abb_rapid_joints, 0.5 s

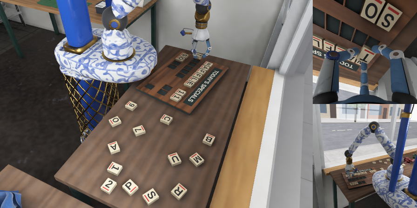R joints -31 37 18 112 -29 39 -6, 377 279 67, 6 -11 -99, 25 96 -9, 40, tips 0 -24 145, 27 12 146, -27 13 146. Torso joints 575. Base. Camera 658 -837 777, -31 65 -69, 90 43 0
MoveAbsJ [-31.0,36.7,18.0,111.9,-29.2,38.6,-5.9], vmax, fine, tool0;
g_MoveTo 39.8;
Set_thumb [0.0,-24.4,145.0];
Set_index [26.9,12.4,146.2];
Set_middle [-26.9,12.7,146.4];
Set_torso [575.3];
Set_base [0.0,0.0,0.0];

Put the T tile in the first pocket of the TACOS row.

MoveAbsJ [-32.0,38.4,18.1,112.3,-30.7,36.5,-6.4], vmax, fine, tool0;
g_MoveTo 25.0;
Set_thumb [0.0,-24.2,144.7];
Set_index [19.1,11.3,144.4];
Set_middle [-18.7,10.8,144.5];
Set_base [-0.1,0.0,0.0];
